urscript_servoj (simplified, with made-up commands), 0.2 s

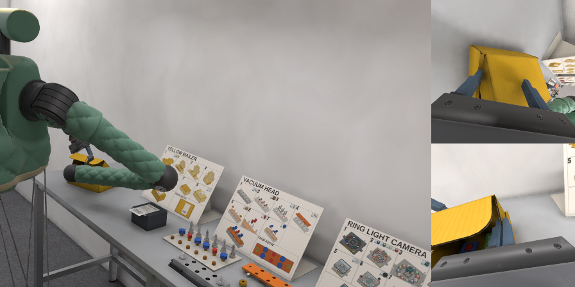R joints 51 32 -101 122 -34 -96 102, 624 -17 957, 98 -4 -19, -5 -100 -5, 2. L joints 78 53 -104 109 101 -41 43, 688 150 961, -1 -59 -81, -1 -81 59, 84. Torso joints 850. Base. Camera -1049 -1395 1704, 88 40 -25, 43 -89 11
right: servoj([0.8844, 0.5666, -1.7633, 2.1214, -0.5929, -1.6814, 1.7746])
right: rq_move(250)
left: servoj([1.3542, 0.9297, -1.8169, 1.9038, 1.7700, -0.7177, 0.7479])
left: rq_move(60)
set_torso([0.850])
set_base([0.000, 0.000, 0.0000])

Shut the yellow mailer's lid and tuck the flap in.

right: servoj([0.8832, 0.5675, -1.7646, 2.1186, -0.6004, -1.6794, 1.7797])
right: rq_move(218)
left: servoj([1.3394, 0.9240, -1.8176, 1.8903, 1.7665, -0.7095, 0.7387])
left: rq_move(57)
set_base([0.000, 0.000, 0.0003])
